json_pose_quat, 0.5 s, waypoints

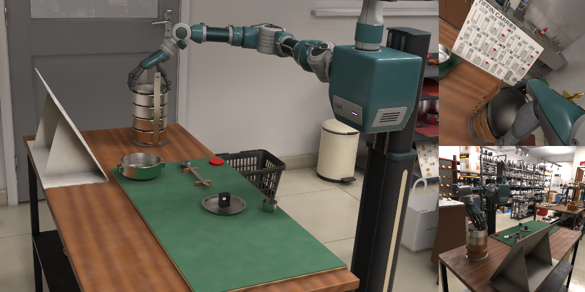R 481 -617 201, 3 4 -100, 99 -13 2, 96, tips 15 -18 119, 21 114 119, 4 114 120, -12 112 119, -28 109 99. Base. Camera 1129 1317 737, -41 -85 -34, -91 41 5
{"arm": {"position": [0.481, -0.617, 0.201], "rotation": [0.006, -0.753, -0.658, -0.022], "gripper": 0.096, "thumb": [0.015, -0.018, 0.119], "index": [0.021, 0.114, 0.119], "middle": [0.004, 0.114, 0.120], "ring": [-0.012, 0.112, 0.119], "little": [-0.028, 0.109, 0.099]}, "base": [0.000, 0.000, 0.000]}

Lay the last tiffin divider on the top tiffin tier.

{"arm": {"position": [0.480, -0.616, 0.190], "rotation": [0.005, -0.753, -0.658, -0.022], "thumb": [0.014, -0.003, 0.123], "index": [0.019, 0.104, 0.122], "middle": [0.004, 0.108, 0.121], "ring": [-0.012, 0.111, 0.119]}}
